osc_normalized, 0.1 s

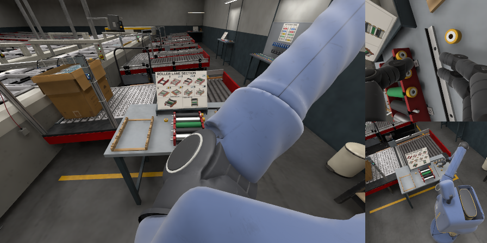R 10 -973 93, 69 -25 -68, -67 14 -73, 43, tips 0 -34 177, 15 32 178, -15 32 178. Base. Head -74 37. Camera 72 -94 654, 22 -77 -60, -96 -28 0

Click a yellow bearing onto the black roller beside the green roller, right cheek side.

[-0.079, -0.057, 0.006, -0.168, 0.105, 0.124, 0.43, 0.000, 0.000, 0.000, 0.000, 0.000, 0.000, 0.000, 0.000, 0.000, 0.000, 0.000, 0.000, 0.000, 0.000]
